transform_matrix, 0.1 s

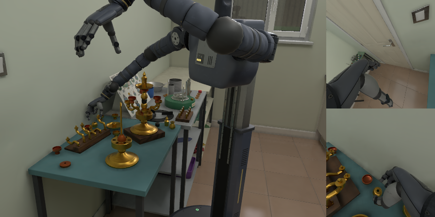R 410 -618 56, 21 37 -91, 87 -50 0, 28, tips 15 17 124, 15 77 125, 6 44 74, -10 40 67, -22 39 60. L 616 86 547, 0 0 -100, -100 0 0, 96, tips 15 12 123, 21 -106 124, 4 -106 125, -13 -107 122, -28 -104 102. Base. Camera 903 865 656, -52 -79 -33, -84 54 3
right matrix: 0.453 0.867 0.209 0.410 0.785 -0.499 0.367 -0.618 0.422 -0.002 -0.907 0.056; gripper: 0.028; thumb: 0.015 0.017 0.124; index: 0.015 0.077 0.125; middle: 0.006 0.044 0.074; ring: -0.010 0.040 0.067; little: -0.022 0.039 0.060
left matrix: 0.000 -1.000 -0.001 0.616 -1.000 0.000 0.000 0.086 0.000 0.001 -1.000 0.547; gripper: 0.096; thumb: 0.015 0.012 0.123; index: 0.021 -0.106 0.124; middle: 0.004 -0.106 0.125; ring: -0.013 -0.107 0.122; little: -0.028 -0.104 0.102
base: 0.000 0.000 0.000

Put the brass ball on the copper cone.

right matrix: 0.455 0.865 0.209 0.409 0.783 -0.501 0.369 -0.618 0.424 -0.004 -0.906 0.051; gripper: 0.029; ring: -0.010 0.040 0.066; little: -0.021 0.039 0.060
left matrix: 0.000 -1.000 0.000 0.616 -1.000 0.000 0.000 0.086 0.000 0.000 -1.000 0.547
